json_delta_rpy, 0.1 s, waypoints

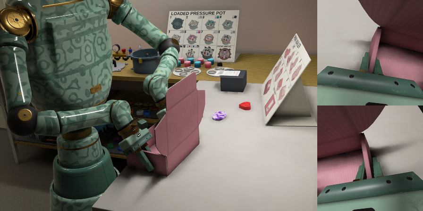R 473 -124 808, 57 2 -82, 5 -100 1, 17. L 457 105 810, 50 2 -86, 7 -100 2, 9. Base. Camera 1154 -1005 1480, -54 75 -38, 83 55 -8

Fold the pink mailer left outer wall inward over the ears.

{"right": {"position": {"x": -0.5, "y": -2.8, "z": -8.0}, "rotation": {"roll": -2.1, "pitch": 1.1, "yaw": 0.9}, "grip": 0.14}, "left": {"position": {"x": -1.1, "y": 1.7, "z": -10.0}, "rotation": {"roll": 2.8, "pitch": 0.3, "yaw": 0.2}}, "base": {"forward": -0.1, "left": 0.1, "turn_left": 0.0}}
